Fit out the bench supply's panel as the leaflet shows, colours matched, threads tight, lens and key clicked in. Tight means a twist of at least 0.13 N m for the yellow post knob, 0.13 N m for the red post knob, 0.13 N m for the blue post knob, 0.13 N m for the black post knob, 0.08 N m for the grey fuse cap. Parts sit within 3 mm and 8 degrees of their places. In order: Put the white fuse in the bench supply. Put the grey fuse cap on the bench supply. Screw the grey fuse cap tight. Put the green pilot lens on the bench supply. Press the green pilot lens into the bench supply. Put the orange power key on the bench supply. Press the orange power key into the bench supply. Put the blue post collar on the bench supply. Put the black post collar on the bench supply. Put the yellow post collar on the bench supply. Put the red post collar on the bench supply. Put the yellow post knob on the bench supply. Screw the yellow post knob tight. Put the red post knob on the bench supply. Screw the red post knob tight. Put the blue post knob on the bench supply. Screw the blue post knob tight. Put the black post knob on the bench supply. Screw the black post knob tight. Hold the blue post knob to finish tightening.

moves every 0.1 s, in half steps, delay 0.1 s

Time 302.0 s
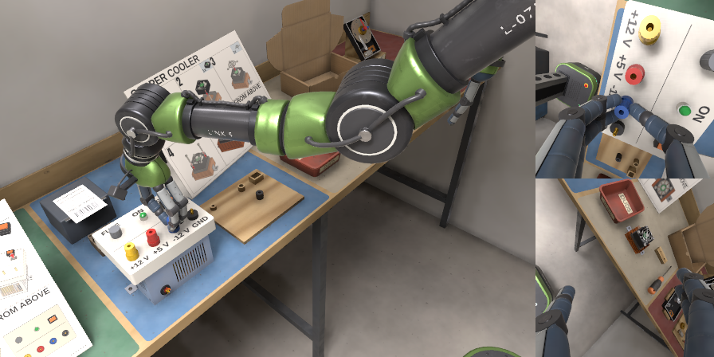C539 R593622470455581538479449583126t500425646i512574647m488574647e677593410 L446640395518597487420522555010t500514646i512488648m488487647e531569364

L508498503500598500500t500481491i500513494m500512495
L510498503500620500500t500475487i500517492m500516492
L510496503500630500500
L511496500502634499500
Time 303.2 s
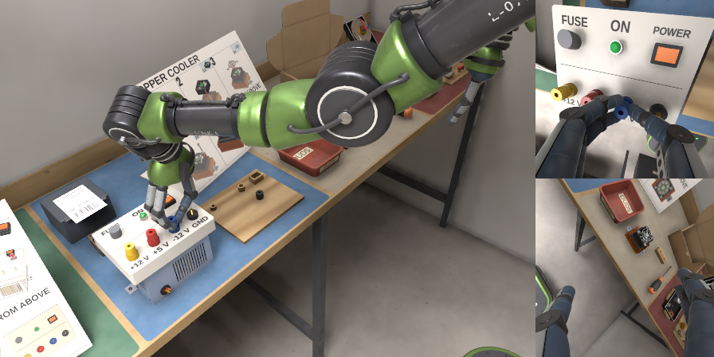C539 R593622470455581538479449583126t500425646i512574647m488574647e677593409 L447641395483597485571522567005t500512645i512490646m488489646e524562365

L507494495500568500500
L506494493500568500500
L504494494498568501500
L504494494498566501500
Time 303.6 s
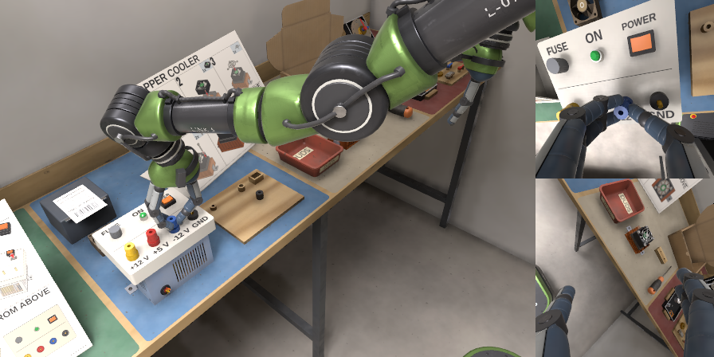C539 R593622470455581538479449583126t500425646i512574647m488574647e677593409 L447641395479597492590522537005t500512645i512490646m488489646e523561366

L504494494498566501500
L504494494498566501500
L504494494500568500500
L504494494500568500500
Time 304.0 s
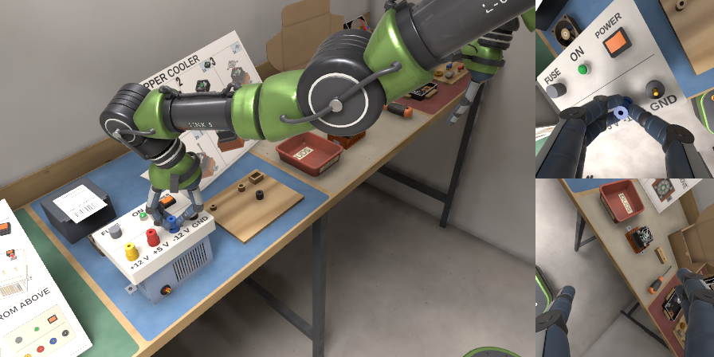C539 R593622470455581538479449583126t500425646i512574647m488574647e677593409 L448641395477597499597523507005t500512645i512490646m488489646e522560366

L502494495500568500500
L502494495498566501500
L502494495498566501500
L500494496498566501500
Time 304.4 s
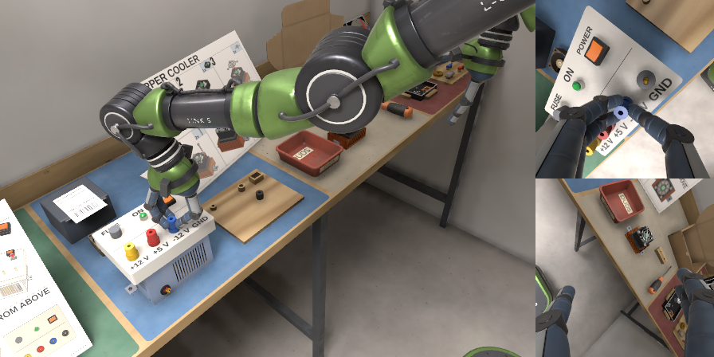C539 R593622470455581538479449583126t500425646i512574647m488574647e677593409 L448641394479597508592522468005t500512644i512490646m488489646e522559367

L500494496498568501500
L500494496500568500500
L500494496501568502500
L499494496501568502500
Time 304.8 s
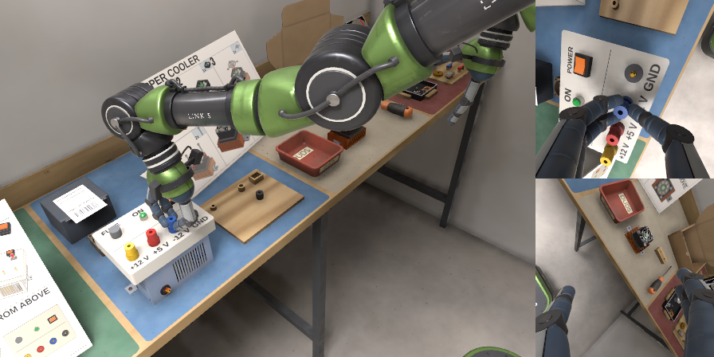C539 R593622470455581538479449583126t500425646i512574647m488574647e677593409 L447641394483598514578522441005t500511644i512489646m488490645e522559368

L499494498499568503500
L499494498498568501500
L502494499498568501500
L502494499500568500500i500520491
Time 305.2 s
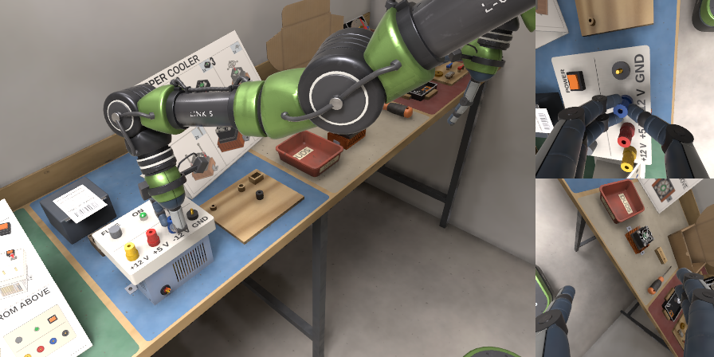C539 R593622470455581538479449583126t500425646i512574647m488574647e677593409 L447641393490598520547522415003t500510644i512487647m488492645e523560368

L503496501501568502500
L503496501501568502500i500521490m500510495
L503496501501566502500
L503496503501554502500
